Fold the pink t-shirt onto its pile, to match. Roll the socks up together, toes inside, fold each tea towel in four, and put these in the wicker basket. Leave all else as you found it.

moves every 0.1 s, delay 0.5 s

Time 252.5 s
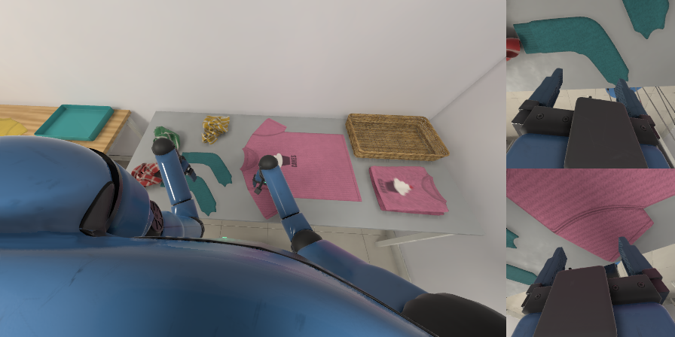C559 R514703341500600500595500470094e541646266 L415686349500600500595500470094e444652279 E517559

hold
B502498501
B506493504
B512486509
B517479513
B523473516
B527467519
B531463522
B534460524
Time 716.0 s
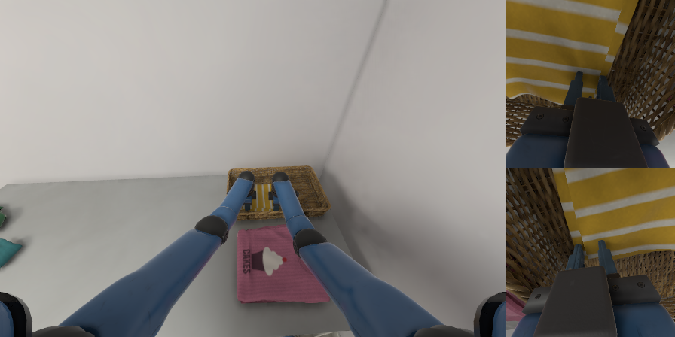C542 R530698391500600505499495600028e542630309 L492698392500600505501505400028e468620315 E500542

L500504498499500500497
R500504499499500501497
L499505499499500500497
R501504499499500500497
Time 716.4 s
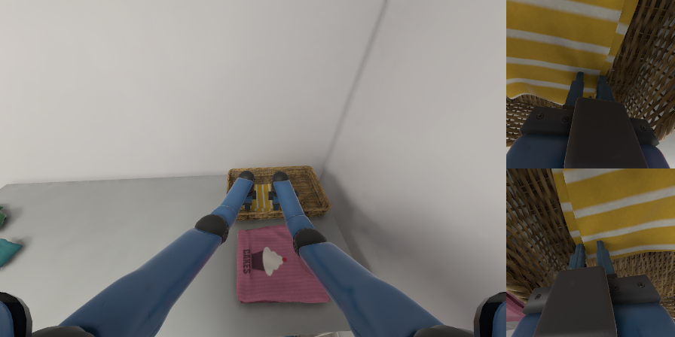C542 R530698391500600506499494600023e542631309 L492698392500600505501505400023e468620315 E500542

L499505499500500500497
R500503500500500500497
L499505499499500500497
R500504500499500500497
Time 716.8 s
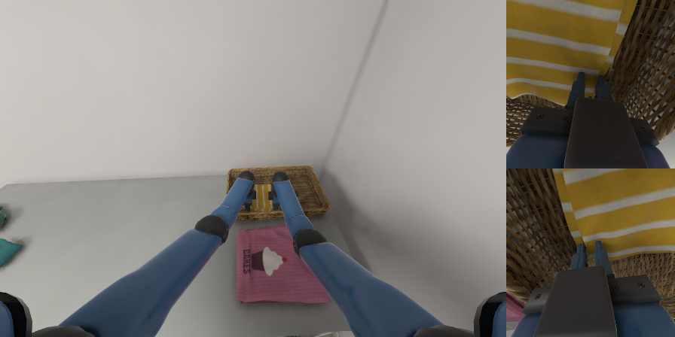C542 R530698390499600506499494600018e542631309 L492698392500600505501505400020e468620315 E500542

L500505499499500501497
R500503501500500500497
L499505499499500500497
R500503500500500500497
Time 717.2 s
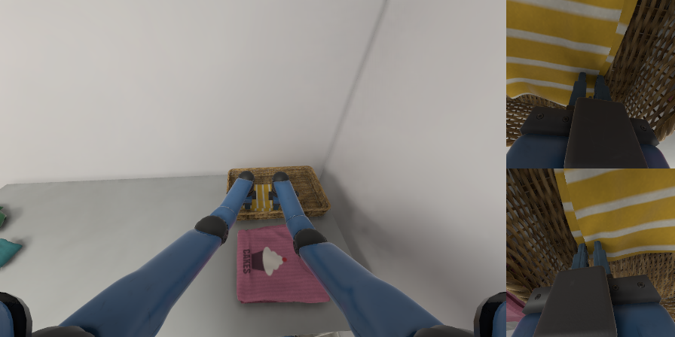C542 R530698390499600506499494600014e542631309 L492698392500600506501506400017e467621315 E500542

L499505498500500500497
hold
L499506499499500500497
hold
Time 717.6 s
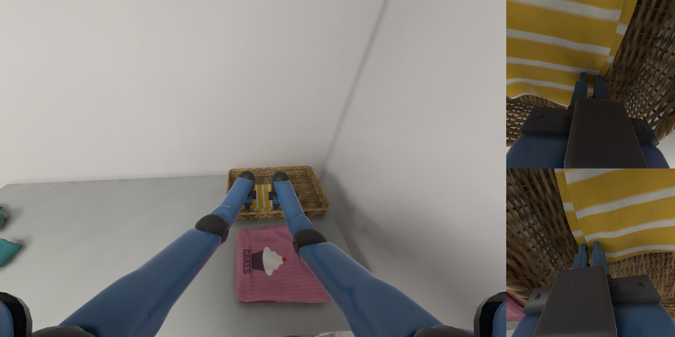C542 R530698391499600506499494600011e542631309 L492698392500600506501506400013e468620315 E500542

R501504501 L499505499499500501497
hold
R500504500 L500505499500500500497
hold
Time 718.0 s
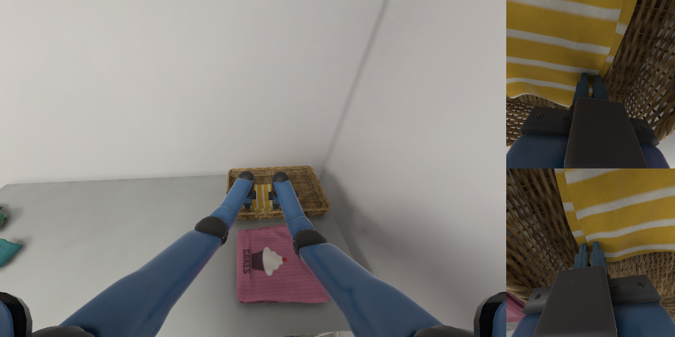C542 R530698390499600506499494600009e542631309 L492698392500600506501506400009e467621315 E500542

L499505499499500500500
hold
hold
R500504500499500500495
